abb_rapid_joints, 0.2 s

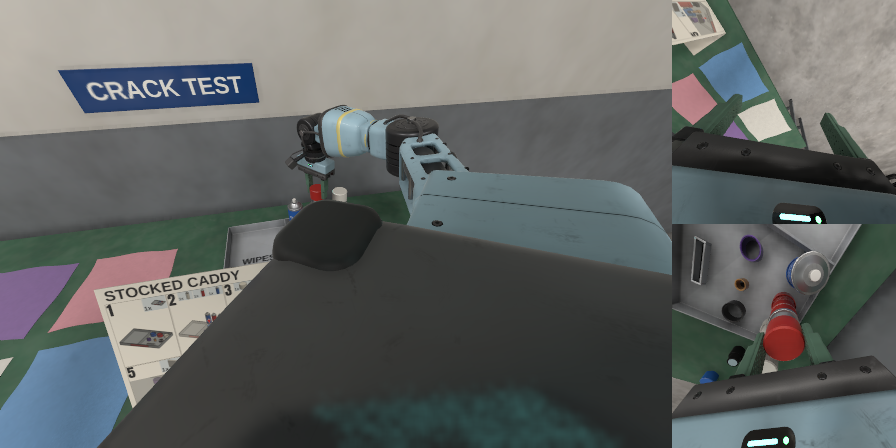R joints 88 72 -89 57 -88 81 -95, 426 -665 177, 1 0 -100, 99 -17 1, 49. L joints 114 34 -76 69 94 -115 37, 525 273 463, 0 0 -100, 0 100 0, 110. Torso joints 513. Base. Head -63 41. Camera 56 -75 646, 34 -67 -66, -89 -45 0
T_ROB_R: MoveAbsJ [88.2,71.7,-89.0,57.3,-88.1,80.6,-95.0], vmax, fine, tool0;
T_ROB_R: g_MoveTo 48.8;
T_ROB_L: MoveAbsJ [113.6,34.5,-76.2,69.2,94.3,-115.5,37.2], vmax, fine, tool0;
T_ROB_L: g_MoveTo 110.0;
Set_torso [513.5];
Set_base [0.0,0.0,0.0];
Set_head [-63.0,41.4];

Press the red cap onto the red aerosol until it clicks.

T_ROB_R: MoveAbsJ [87.0,71.5,-89.1,57.2,-87.7,79.3,-95.0], vmax, fine, tool0;
T_ROB_R: g_MoveTo 38.8;
Set_head [-62.8,41.4];
